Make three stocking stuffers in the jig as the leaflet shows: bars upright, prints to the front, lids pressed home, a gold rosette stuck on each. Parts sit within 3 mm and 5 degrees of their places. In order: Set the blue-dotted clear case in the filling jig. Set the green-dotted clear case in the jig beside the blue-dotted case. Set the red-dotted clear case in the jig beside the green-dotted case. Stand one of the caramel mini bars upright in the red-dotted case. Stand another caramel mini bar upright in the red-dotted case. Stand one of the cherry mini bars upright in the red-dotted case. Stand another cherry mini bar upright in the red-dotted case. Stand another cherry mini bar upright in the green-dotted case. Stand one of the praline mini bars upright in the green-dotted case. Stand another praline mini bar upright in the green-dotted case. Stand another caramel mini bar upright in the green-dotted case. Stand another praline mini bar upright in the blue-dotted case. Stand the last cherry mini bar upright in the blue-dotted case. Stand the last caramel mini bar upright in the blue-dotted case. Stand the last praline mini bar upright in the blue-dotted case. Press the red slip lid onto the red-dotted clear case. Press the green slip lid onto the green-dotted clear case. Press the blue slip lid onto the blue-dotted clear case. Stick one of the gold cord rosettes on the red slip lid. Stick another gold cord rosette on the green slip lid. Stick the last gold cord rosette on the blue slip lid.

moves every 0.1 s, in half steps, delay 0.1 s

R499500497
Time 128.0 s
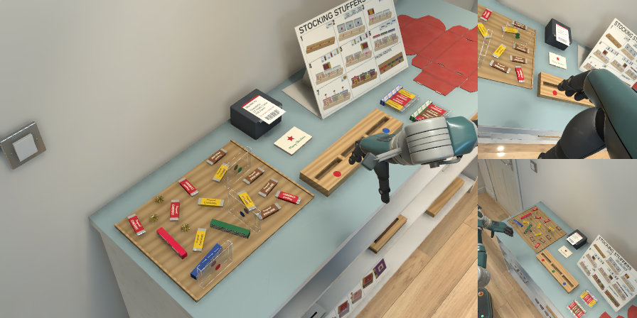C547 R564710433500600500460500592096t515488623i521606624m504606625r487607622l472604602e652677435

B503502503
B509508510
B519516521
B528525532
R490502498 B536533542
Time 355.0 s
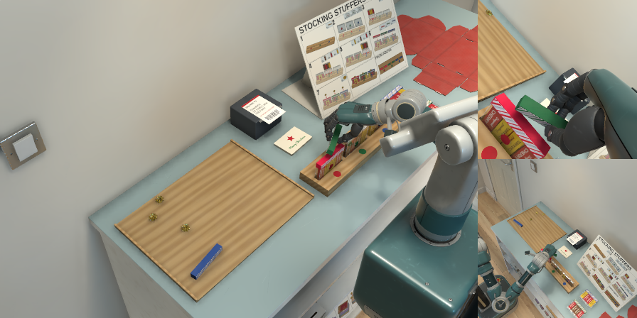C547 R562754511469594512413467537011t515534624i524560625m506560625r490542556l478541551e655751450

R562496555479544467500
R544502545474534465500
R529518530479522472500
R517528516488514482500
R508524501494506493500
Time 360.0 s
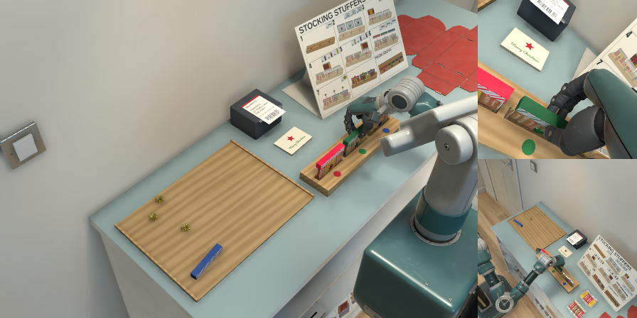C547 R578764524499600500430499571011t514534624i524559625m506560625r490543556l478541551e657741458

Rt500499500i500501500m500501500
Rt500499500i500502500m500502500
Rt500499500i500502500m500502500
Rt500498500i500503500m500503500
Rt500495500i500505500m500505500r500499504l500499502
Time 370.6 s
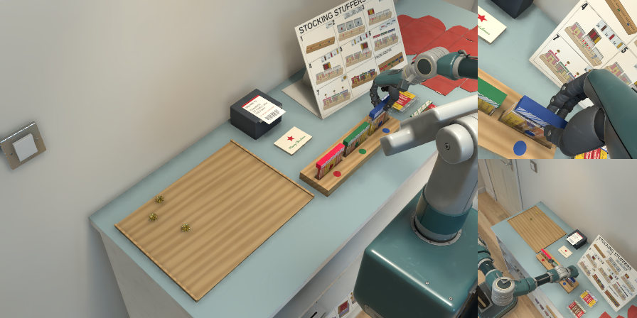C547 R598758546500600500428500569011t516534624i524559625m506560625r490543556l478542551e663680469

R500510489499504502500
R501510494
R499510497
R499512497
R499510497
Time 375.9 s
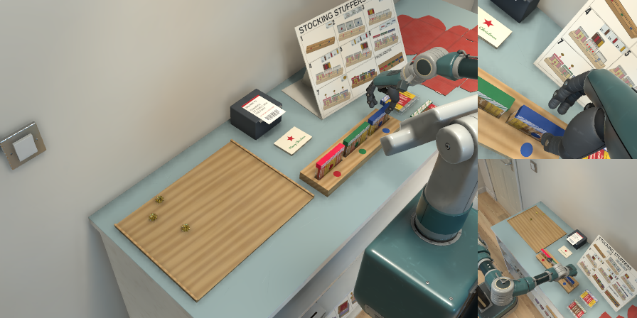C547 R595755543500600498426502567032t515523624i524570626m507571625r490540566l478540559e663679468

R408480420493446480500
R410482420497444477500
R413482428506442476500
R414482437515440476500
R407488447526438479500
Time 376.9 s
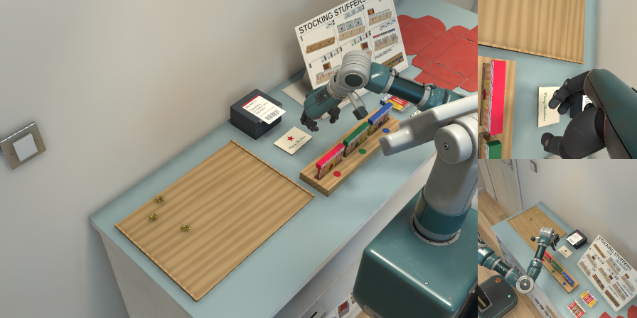C547 R548748516522589540405529486032t515523624i524570626m507571625r490540566l479539560e635720485

R386504447540456513500
R387504439539462516500
R388504431530472521500
R390508427518484525500
R389514429499498528500
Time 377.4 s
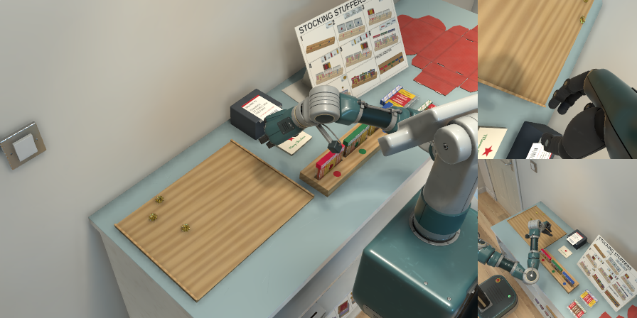C547 R518748504493571570411528463032t515523624i524570626m507571625r490540566l479539560e618731486

R388524437482514527500
R387530443466526524500
R391538445455532518500
R397540441451532514500
R401540436449530508500
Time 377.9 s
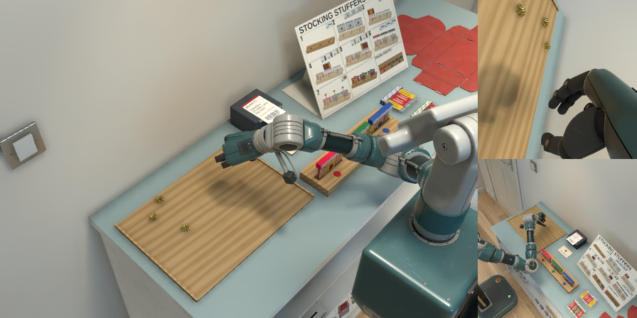C547 R490755488487580558404504473032t515523624i524570626m507571625r490540566l479539560e593745479

R405540427448528504500
R410540420448526500500
R420540413451524497500e419504455
R428538413456520496500e432494466
R443536424465514496500e448496469
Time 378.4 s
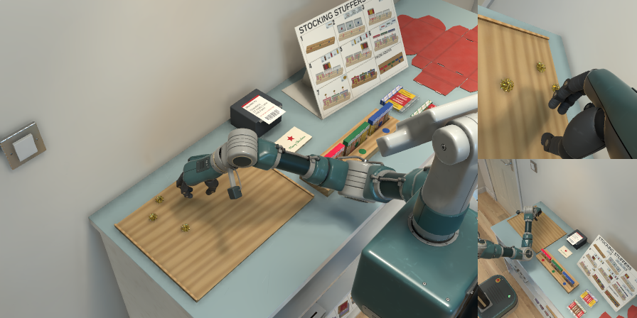C547 R467766468495598520400496498032t515523624i524570626m507571625r490540566l479539560e569751466

R462534440474510495500
R480526461484506497500
hold
R498502495
hold
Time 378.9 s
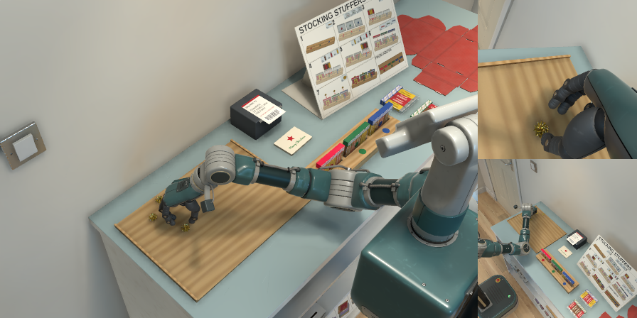C547 R458773454500600500400500507032t515523624i524570626m507571625r490540566l479539560e560751459

hold
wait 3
R503500499
hold
hold
hold
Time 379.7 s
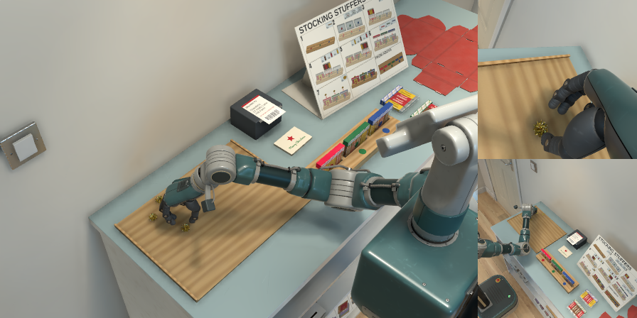C547 R458773455499600500400499507032t515523624i524570626m507571625r490540566l479539560e561751459

R503508497
R506520496
R506530496
R503530497
R501524498
R501516498
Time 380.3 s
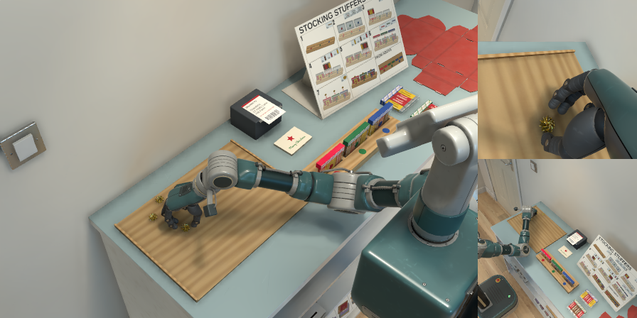C547 R459778455499600500400499507032t515523624i524570626m507571625r490540566l479539560e562753459

R500508496
hold
hold
hold
Rt500502500i500496500m500498500
Rt500505500i500494500m500495500
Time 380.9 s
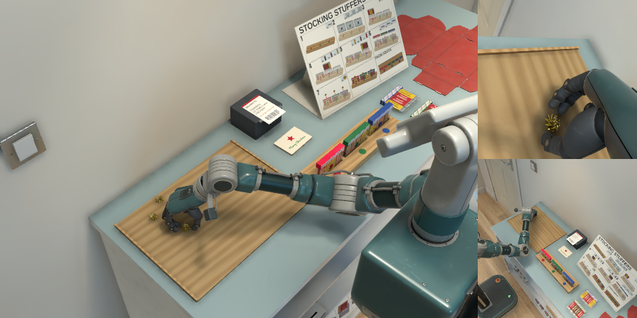C547 R459780455499600500400499507032t515523624i524570626m507571625r490540566l479539560e563754458

Ri500494500
Rt500504500i500494500m500495500
Rt500504500i500494500m500495500
Rt500504500i500494499m500495500
Rt500499500m500495500
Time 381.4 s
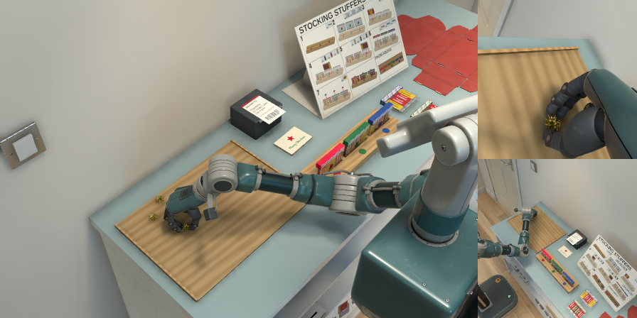C547 R459780455499600500400499507019t515529624i524561626m507563625r490540566l479539560e563754458

Rt501504499m499499499
R501500498t501510497i499496498m499497498r500501498l500501498
Rt502516495i499494498m499496497r500500497l501500497
R501496498m500495498r500500497l501500497
R501478498i498493498r500500497l501500497
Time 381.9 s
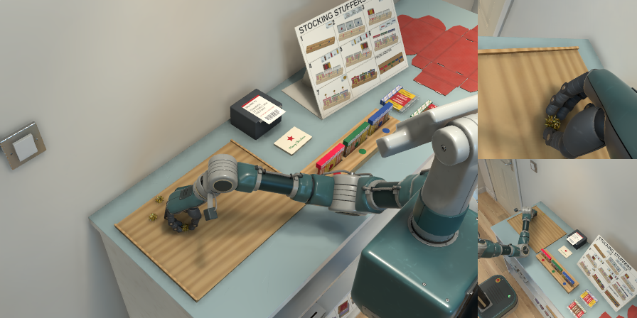C547 R459780455499600500400499507015t515530624i524560625m506562625r490540564l479539557e563754458

R503454499500502500500t501512497i498492498m500494498r500500497
R512426503500508500500r500500497l500500498
R528412510498514499500r500500497l500500498
R558414527500524500500e526470550
R588432540501532498500t501513496m500495498r500501497l500501498e555478558
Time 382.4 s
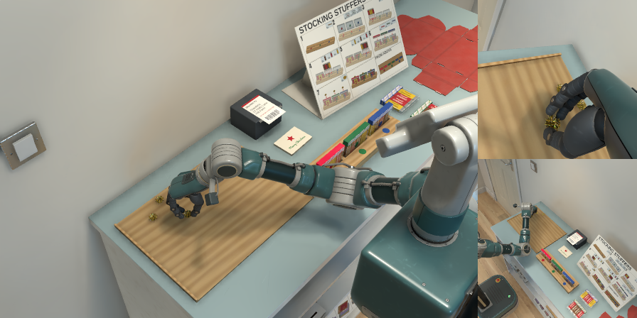C547 R463765456499600499401499513015t515530624i524559626m506562625r490540559l479539554e562751461

R609456551501538498500
R617474552498538499500
R619488553499538497500r499501499l500501499
R618492555499538497500
R618494555501536498500
